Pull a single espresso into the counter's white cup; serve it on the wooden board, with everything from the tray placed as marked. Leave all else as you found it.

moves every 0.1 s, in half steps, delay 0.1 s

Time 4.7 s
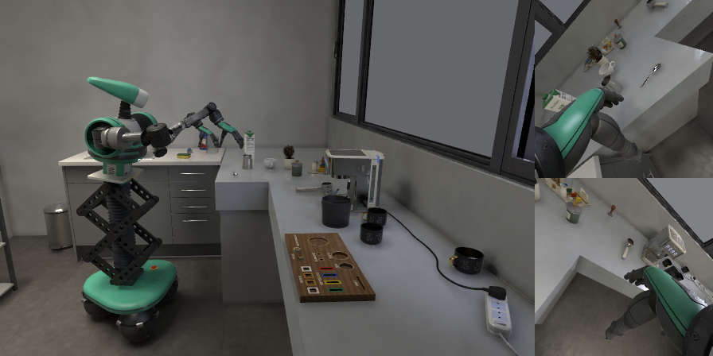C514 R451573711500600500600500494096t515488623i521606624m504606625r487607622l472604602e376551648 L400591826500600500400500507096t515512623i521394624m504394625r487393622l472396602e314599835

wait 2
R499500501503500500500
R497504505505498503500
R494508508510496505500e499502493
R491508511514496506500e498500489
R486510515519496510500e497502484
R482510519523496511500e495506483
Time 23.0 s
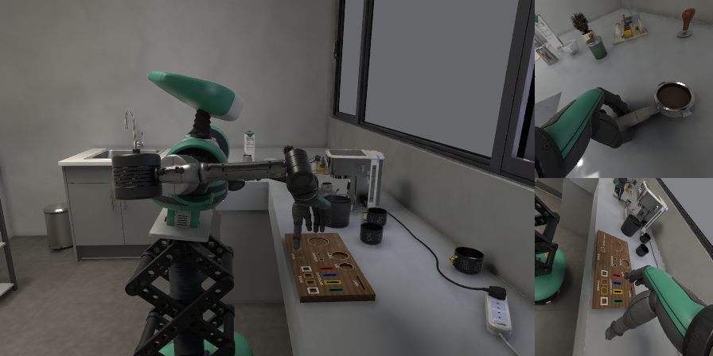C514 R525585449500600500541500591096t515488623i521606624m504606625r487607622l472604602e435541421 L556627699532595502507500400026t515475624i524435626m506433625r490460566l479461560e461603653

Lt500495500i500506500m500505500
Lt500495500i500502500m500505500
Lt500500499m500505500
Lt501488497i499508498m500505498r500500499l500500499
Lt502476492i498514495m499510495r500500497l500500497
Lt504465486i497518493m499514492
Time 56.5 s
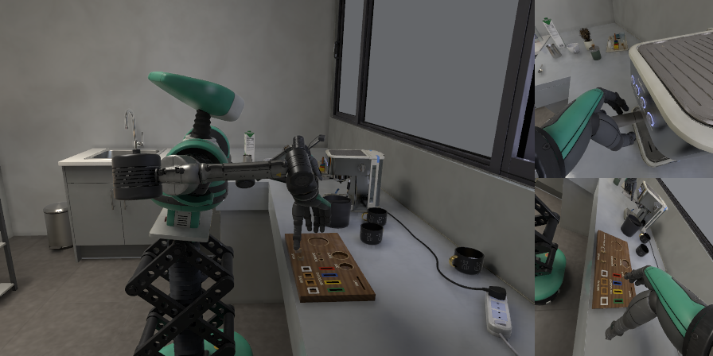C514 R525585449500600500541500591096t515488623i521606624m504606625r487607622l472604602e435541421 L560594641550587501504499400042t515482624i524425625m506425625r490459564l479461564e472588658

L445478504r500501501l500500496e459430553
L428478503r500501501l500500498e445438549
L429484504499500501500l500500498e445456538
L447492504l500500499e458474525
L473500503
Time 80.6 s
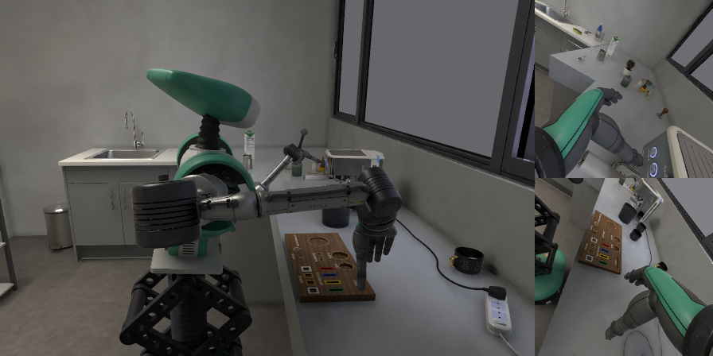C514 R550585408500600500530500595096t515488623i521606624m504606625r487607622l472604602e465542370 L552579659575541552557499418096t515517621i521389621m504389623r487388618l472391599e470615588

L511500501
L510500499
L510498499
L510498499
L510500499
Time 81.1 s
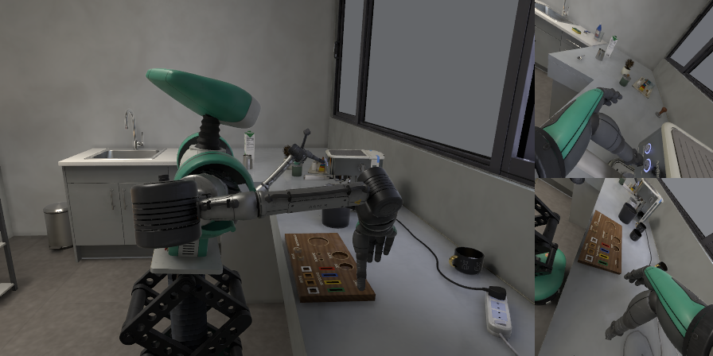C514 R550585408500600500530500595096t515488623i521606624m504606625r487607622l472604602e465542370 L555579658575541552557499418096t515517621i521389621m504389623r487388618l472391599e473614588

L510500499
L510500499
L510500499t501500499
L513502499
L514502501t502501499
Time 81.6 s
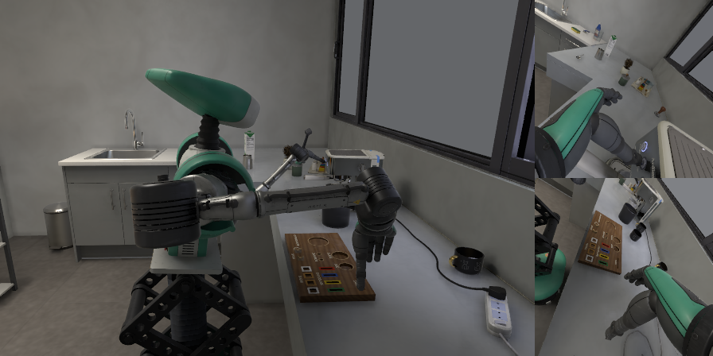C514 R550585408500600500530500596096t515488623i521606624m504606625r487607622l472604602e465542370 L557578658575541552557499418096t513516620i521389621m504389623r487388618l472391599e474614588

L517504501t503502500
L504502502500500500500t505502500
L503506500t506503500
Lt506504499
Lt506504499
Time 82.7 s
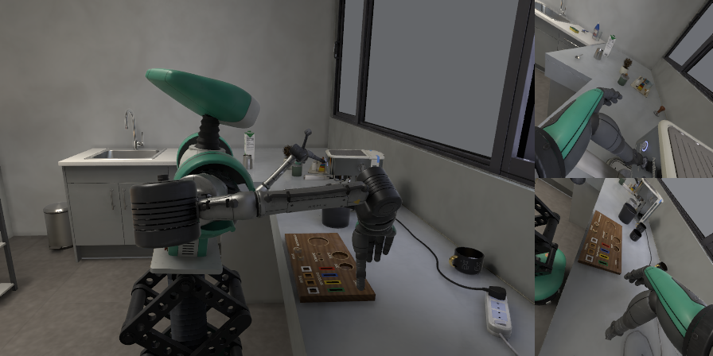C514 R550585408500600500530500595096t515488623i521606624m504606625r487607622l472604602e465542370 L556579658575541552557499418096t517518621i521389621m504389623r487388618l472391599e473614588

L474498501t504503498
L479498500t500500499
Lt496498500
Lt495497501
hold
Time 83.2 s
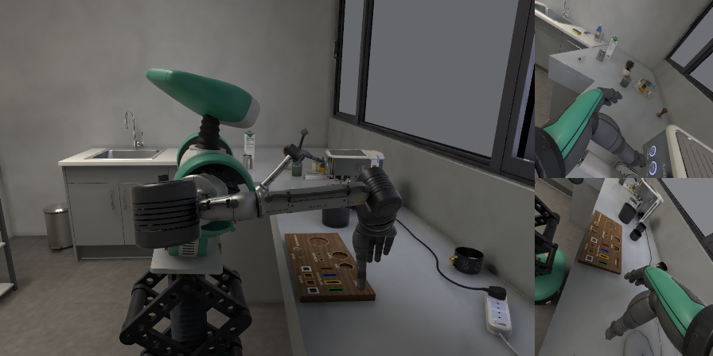C514 R550585408500600500530500595096t515488623i521606624m504606625r487607622l472604602e465542370 L552579658575541552557499418096t517518620i521389621m504389623r487388618l472391599e471615587

L499500501t498500500i500499499m500499499r501499500l500499499
L486500502t499505497i500495497m500495497r501495497l500496496
L470500503l500496497
L454500506501506504500l500496497
L450504510504514510500l499497497
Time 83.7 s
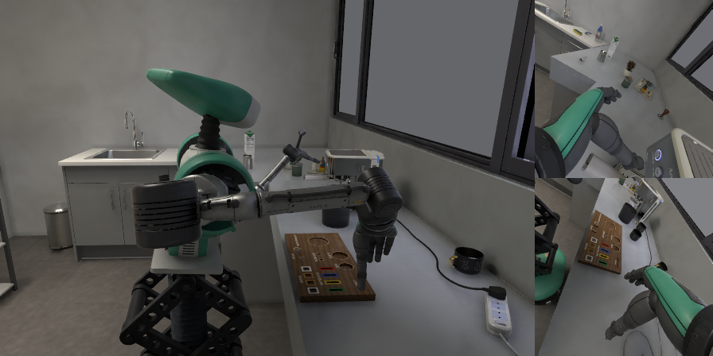C514 R550585408500600500530500595096t515488623i521606624m504606625r487607622l472604602e465542370 L547579659575541551556500417096t515522617i521385618m504384620r488384616l472388597e466617587

L455506513506520513500e435506518
L468508515508526517500e435500520
L478508517510530520500l499497498
L483508517510530520500
L488508516510530520500
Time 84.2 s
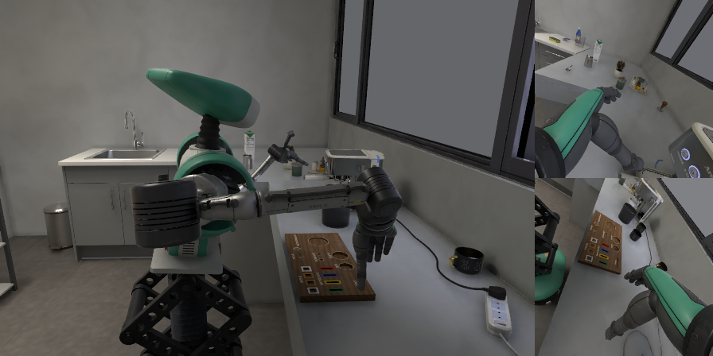C514 R550585408500600500530500595096t515488623i521606624m504606625r487607622l472604602e465541370 L539581662579550537534514407096t515522617i521384618m504384620r488383616l472387596e451617592

L489508515510530520500l500499499
L488508516512530522500
L488508516510530520500
L489506518510532520500
L491508516509532522500
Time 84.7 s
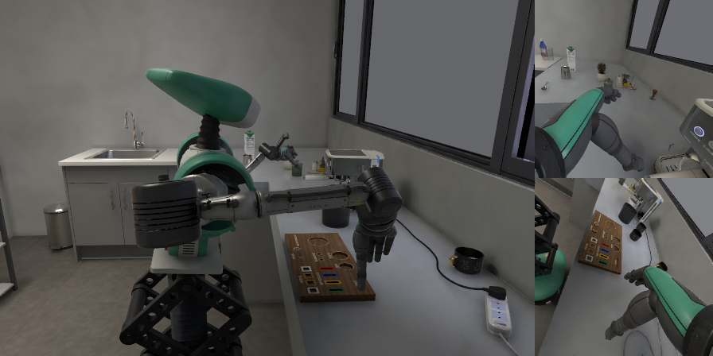C514 R550585408500600500530500595096t515488623i521606624m504606625r487607622l472604602e465541370 L537583665577560522507526404096t515522617i521384618m504384620r488383616l472388597e442613597

L489506515510530520500
L489506515510530520500
L491508516510530520500
L492508515510530520500
L491508514510530520500
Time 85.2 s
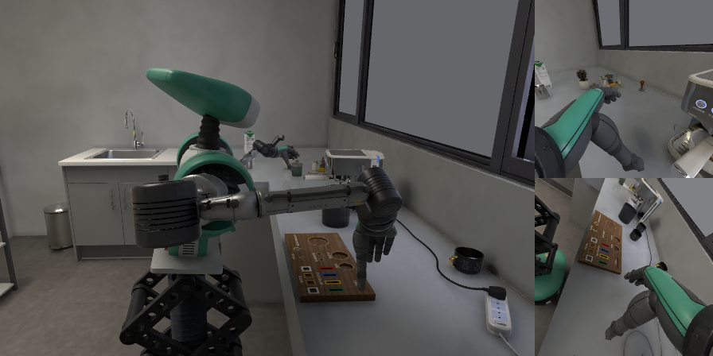C514 R550585408500600500530500595096t515488623i521606624m504606625r487607622l472604602e465541370 L534586669567574506472533410096t515522617i521384618m504384620r488383616l472388597e432603605

L491508514510530520500
L492508515510530520500
L492508515512530522500
L492508515512530522500
L492510515509530522500
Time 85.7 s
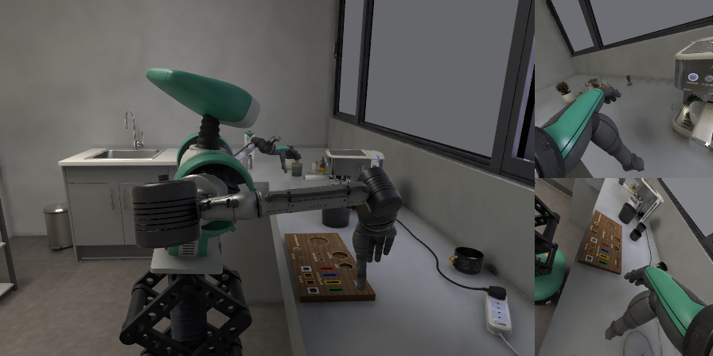C514 R550585408500600500530500595096t515488623i521606624m504606625r487607622l472604602e465541370 L532588672552585498442533425096t515522617i521384618m504384620r488383616l472388596e430594611

L491508514509530522500
L491508514510530520500
L492510512510532520500
L494510514510532520500
L494508514512530522500
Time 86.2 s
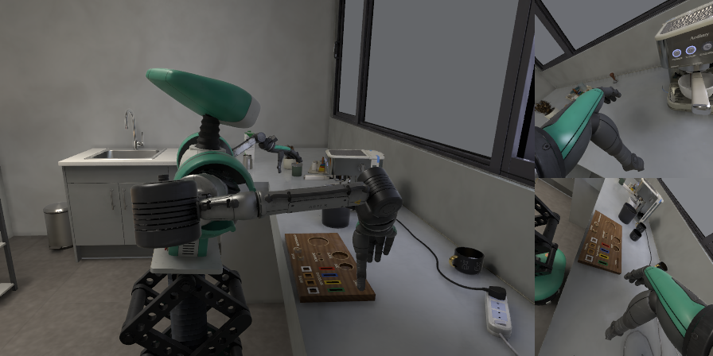C514 R550585408500600500530500595096t515488623i521606624m504606625r487607622l472604602e465541370 L530591675536593493420527446096t515522617i521384618m504384620r488383616l472387596e432586615

L492508512512530522500
L492508512510530520500
L492510512510530520500e513436518
L494510511509526519500
L494506511508520515500
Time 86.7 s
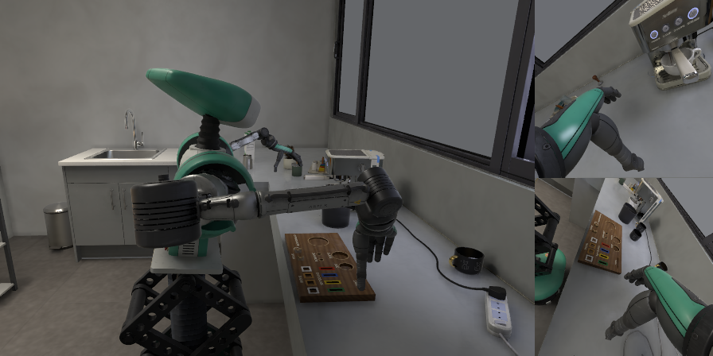C514 R550585408500600500530500595096t515488623i521606624m504606625r487607622l472604602e465541370 L527594678514599496404513474096t515522617i521384618m504384620r488383616l472387596e437569621

L495506510507518510500e514460506
L495506510505516509500e518474505
L489508515505514509500e521496503
L486510515504512510500
L494510508504510507500
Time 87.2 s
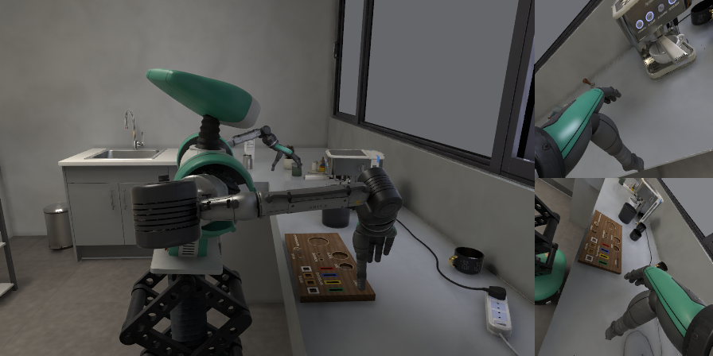C514 R550585408500600500530500595096t515488623i521606624m504606625r487607622l472604602e465542370 L525596681506600499401506487096t515522617i521384618m504384620r488383616l472387596e440563622

hold
hold
hold
hold
hold
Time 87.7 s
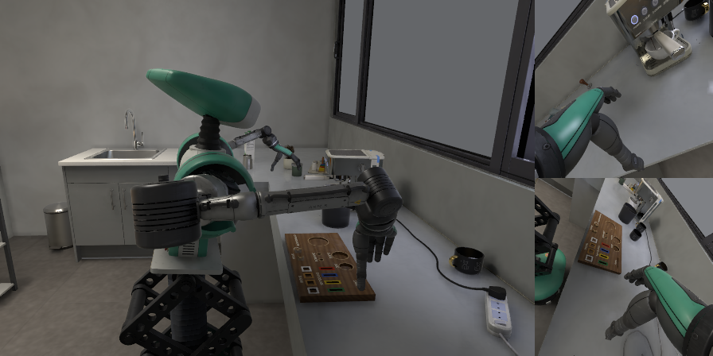C514 R550585408500600500530500595096t515488623i521606624m504606625r487607622l472604602e465542370 L524597682504600500401504490096t515522617i521384618m504384620r488383616l472387596e443566622

L497500500
hold
hold
hold
hold
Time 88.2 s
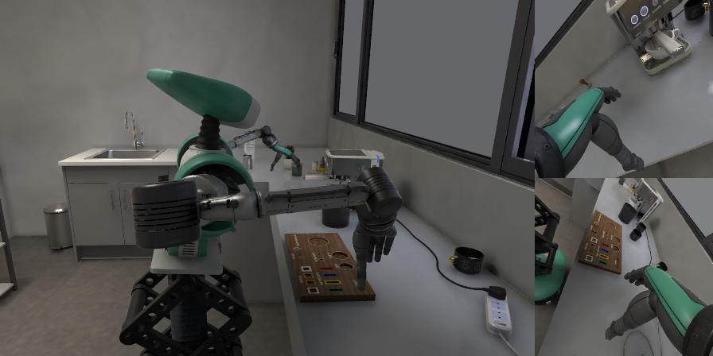C514 R550585408500600500530500595096t515488623i521606624m504606625r487607622l472604602e465542370 L524597682504600500401504490096t515522617i521384618m504384620r488383616l472387596e442565622

B500504499
B500509498
B501515496
B501520494
B501525493
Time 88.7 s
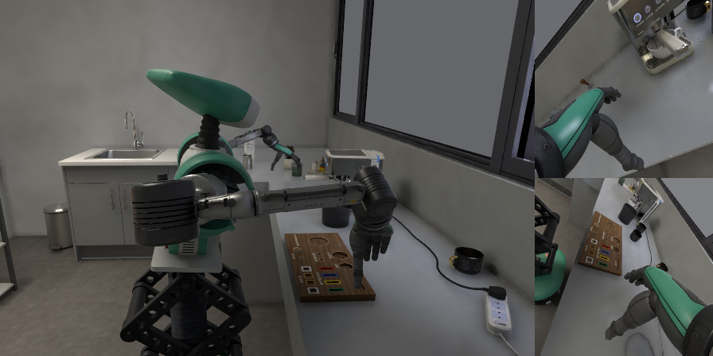C514 R549585412500600501531500595096t515488623i521606624m504606625r487607622l472604602e463542375 L525596686504600500400504491096t515522617i521384618m504384620r488383616l472387596e443565628

B501530492
B502535490
B503539488
B503543487
B503547486
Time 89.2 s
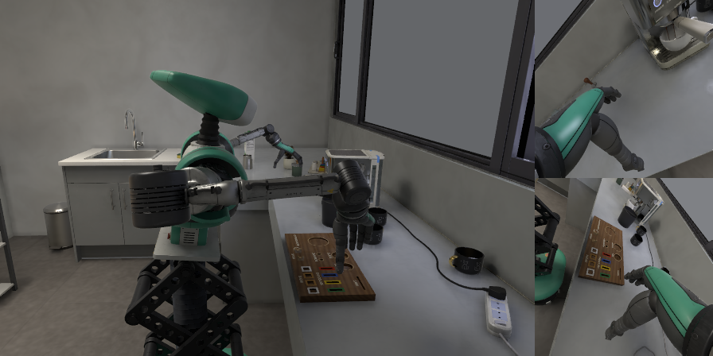C514 R543585427500600500534500594096t515488623i521606624m504606625r487607622l472604602e455542393 L529597701504600500400504495096t515522617i521384618m504384620r488383616l472387596e445565646

B503551485
B503555484
B504558483
B504560482
B504562482
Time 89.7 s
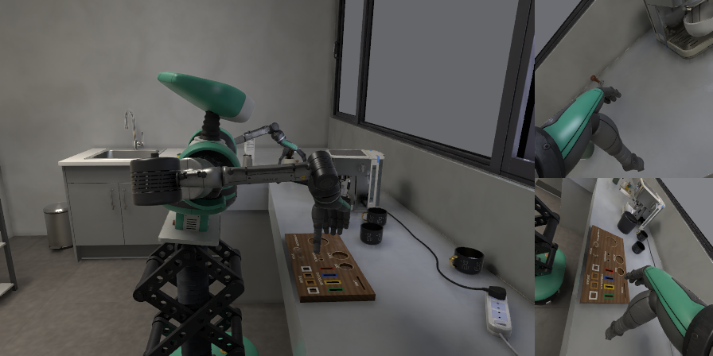C514 R534585450500600500540500592096t515488623i521606624m504606625r487607622l472604602e445542421 L537597725504600500400504501096t515522617i521384618m504384620r488383616l472387596e450565674

B504563482
B504565481
B504565481
B504566481
B505566481
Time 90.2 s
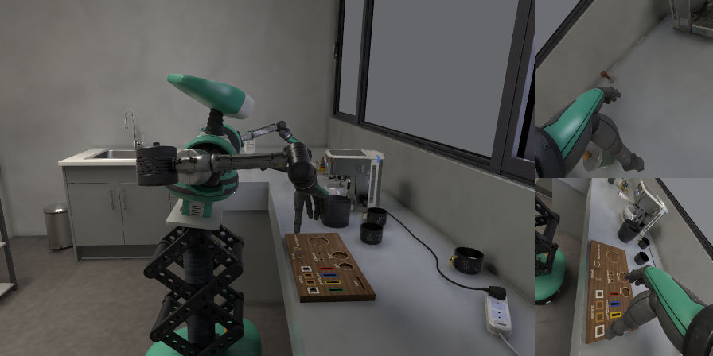C514 R526585477500600500546500589096t515488623i521606624m504606625r487607622l472604602e435542454 L548597751504600499400504507096t515522617i521384618m504384620r488383616l472387596e457565706

B505566481
B505564481
B504562481
B504561482
B503559483
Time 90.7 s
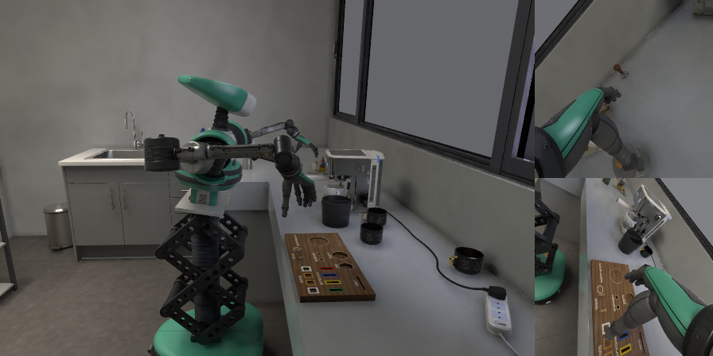C514 R521585505500600500552500586096t515488623i521606624m504606625r487607622l472604602e428542488 L561597777504600499401504514096t515522617i521384618m504384620r488383616l472387596e467565738

B503556484
B503552485
B503549486
B503545487
B503541487
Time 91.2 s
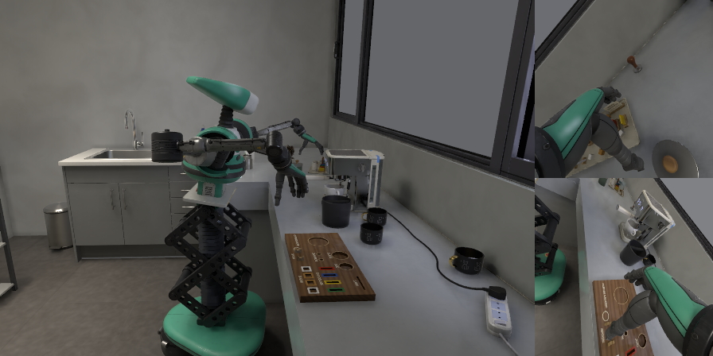C514 R518585526500600500556500583096t515488623i521606624m504606625r487607622l472604602e425542511 L571597795504600499402504519096t515522617i521384618m504384620r488383616l472387596e475565759

B502536489
B502532491
B501527492
B501522493
B501517495
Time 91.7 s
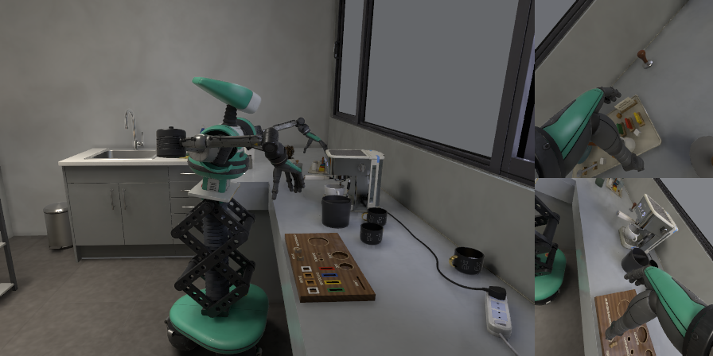C514 R516585541500600500559500581096t515488623i521606624m504606625r487607622l472604602e422542532 L579597808504600499403504523096t515522617i521384618m504384620r488383616l472387596e483565777

B501511497
B500506498
hold
hold
hold
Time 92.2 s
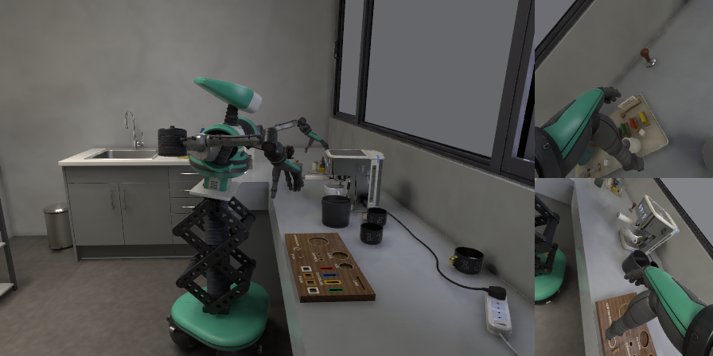C514 R515585543500600500560500580096t515488623i521606624m504606625r487607622l472604602e422542535 L581597810504600499403504523096t515522617i521384618m504384620r488383616l472387596e484565780

hold
hold
L501516501
L504534502
L508556500
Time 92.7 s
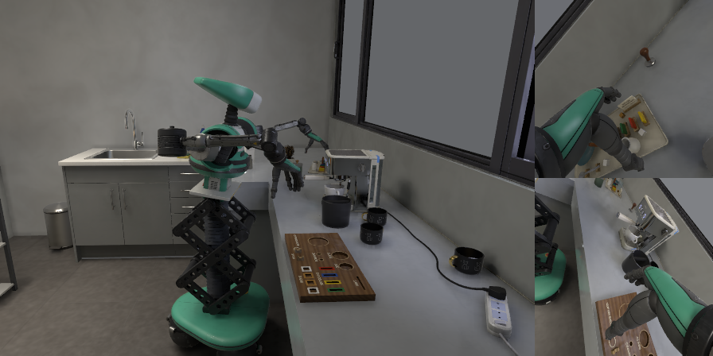C514 R515585543500600500560500580096t515488623i521606624m504606625r487607622l472604602e422542535 L581600810504600499403504523096t515522617i521384618m504384620r488383616l472387596e484566780

L511568501
L507568502
L504558502
L500550500
L500544500
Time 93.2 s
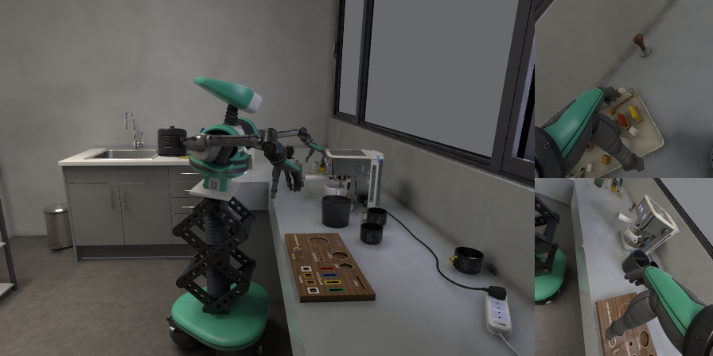C514 R515585543500600500560500580096t515488623i521606624m504606625r487607622l472604602e422542535 L583616810504600498403504523096t515522617i521384618m504384620r488383616l472387596e486572779

L500540500
L500534500
L500522500
hold
hold
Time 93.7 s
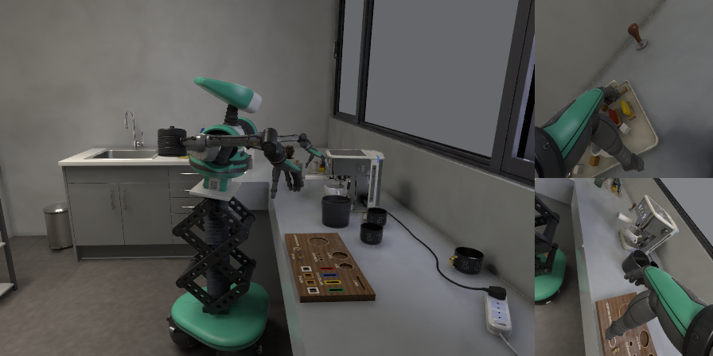C514 R515585543500600500560500580096t515488623i521606624m504606625r487607622l472604602e422542535 L583623810504600499403504523096t515522617i521384618m504384620r488383616l472387596e486575778

hold
hold
hold
L501498499
hold
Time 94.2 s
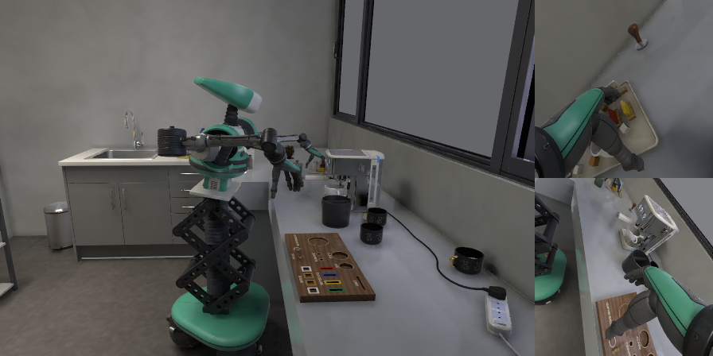C514 R515585543500600500560500580096t515488623i521606624m504606625r487607622l472604602e422542535 L583623810504600499403504523096t515522617i521384618m504384620r488383616l472387596e486575778

hold
hold
L500502500
L499506501
L497508500
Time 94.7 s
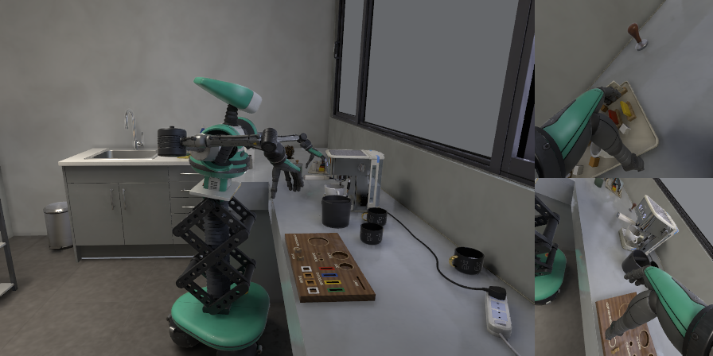C514 R515585543500600500560500580096t515488623i521606624m504606625r487607622l472604602e422542535 L583623810504600499403504523096t515522617i521384618m504384620r488383616l472387596e486576778

L499510499
L500508500
L500508500
L499508501
L500510500499498499500
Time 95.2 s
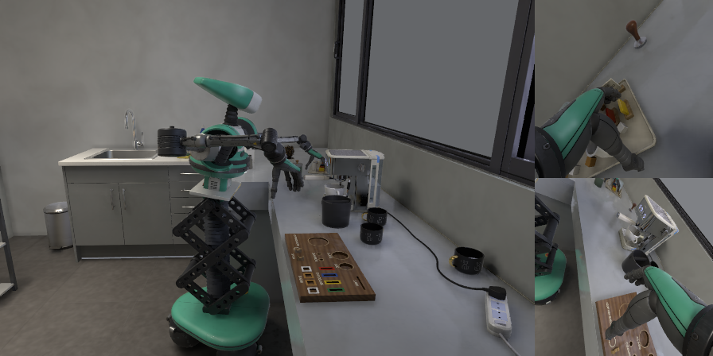C514 R515585543500600500560500580096t515488623i521606624m504606625r487607622l472604602e422542535 L583626810504600499403504523096t515522617i521384618m504384620r488383616l472387596e486577778

L500510500
L499510499
L497506500
hold
hold
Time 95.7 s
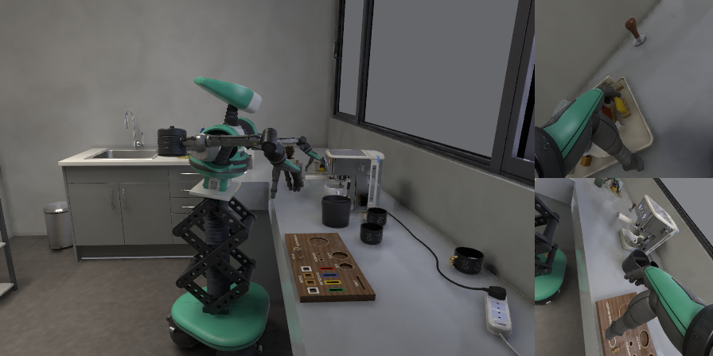C514 R515585543500600500560500580096t515488623i521606624m504606625r487607622l472604602e422542535 L583628810505600498403505522096t515522617i521384618m504384620r488383616l472387596e486577777

hold
Lt500498501i500503502m500503502r500502502l500509507
Lt500492505i500509505m500509505r500508505
Lt500491506i500508505m500505503r500507504l500505503
Lt500494502i500503501m500501500r500506503
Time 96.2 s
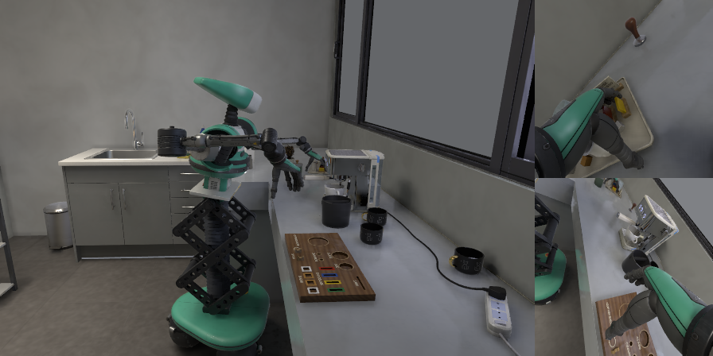C514 R515585543500600500560500580096t515488623i521606624m504606625r487607622l472604602e422542535 L583628810505600498403505522096t515519620i521389621m504389623r488388619l472397603e486577778

L500500500t500486503i500507502m500503500r500505502l499499499
Lt501477504i499514504m500506501
Lt501475504i499513503m500507501l499498499
Lt501472505i499514504m500507502r499503500l500499499
Lt501477504m500506502r499503500
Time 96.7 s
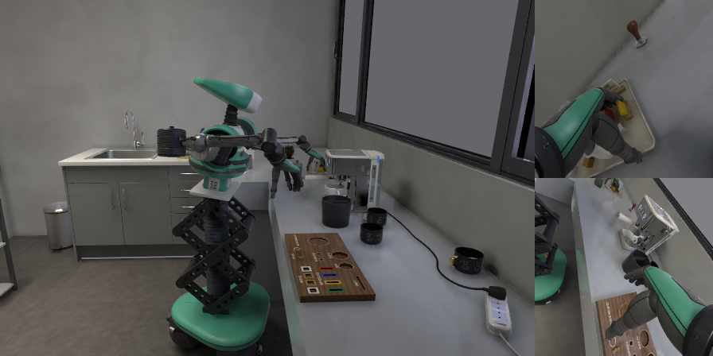C514 R515585543500600500560500580096t515488623i521606624m504606625r487607622l472604602e422542535 L583626810505600498403506522096t515508623i521397625m504396624r488394621l472398604e486577778

Lt501489504i500506502m500503502r500505500l500502501
L501516501500502500500t501495502i501503501m500499501
Lt501497501i501501500
L499518501t500499500m500497500
Lt500501500i500499500
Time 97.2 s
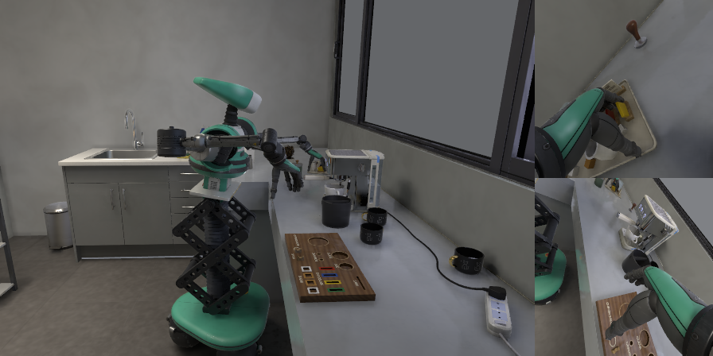C514 R515585543500600500560500580096t515488623i521606624m504606625r487607622l472604602e422542535 L583626810505600499403505523094t515507624i521399626m504398626r488399621l473402606e486577778

Lt500501500i500498500
Lt501501500i500497499m500499499
Lt501501500
Lm500499500r500495500l499495497
Lt501500500i500499500m500499500
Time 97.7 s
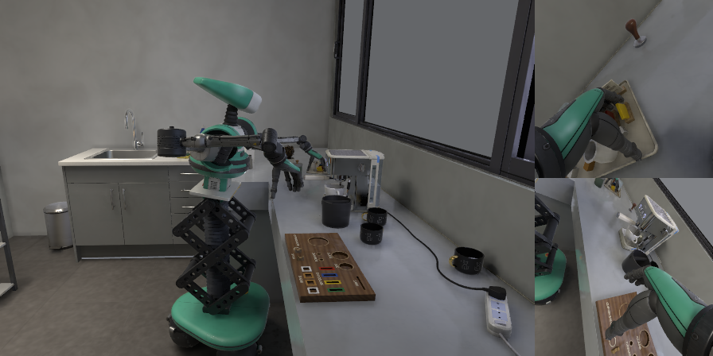C514 R515585543500600500560500580096t515488623i521606624m504606625r487607622l472604602e422542535 L583626810504600499403504523096t514512623i521396625m504396625r488399621l473402606e486577778

hold
Lt501500500i500501500r500501500l500499499
L503510500i500509501m500506500r500507500l500507503
L507504499496500498500i500511500m500511500r500512500l500511504
L511502498494498500500m500512500r500512500l500511503
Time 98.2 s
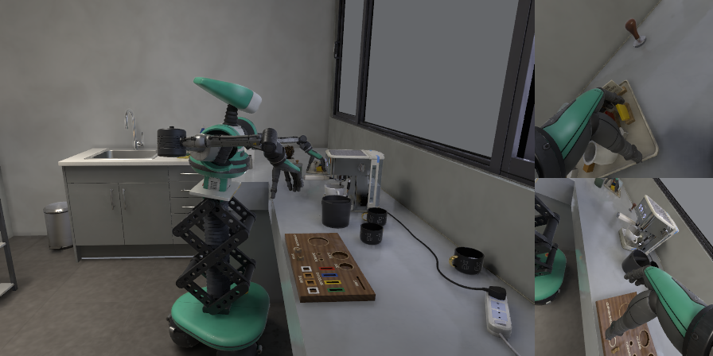C514 R515585543500600500560500580096t515488623i521606624m504606625r487607622l472604602e422542535 L583626810504600498403504523096t514514622i521405626m504401625r488402621l473409609e487577777

L513502496i500505500m500512500r500512500l499505501
L510500496i500495500m500512500r500506500l499500499
L506502497497500500500t501489504i500505501m500501500r500501500l499494498
L506502497t500489503i500506500r500501500
L506500497497498500500
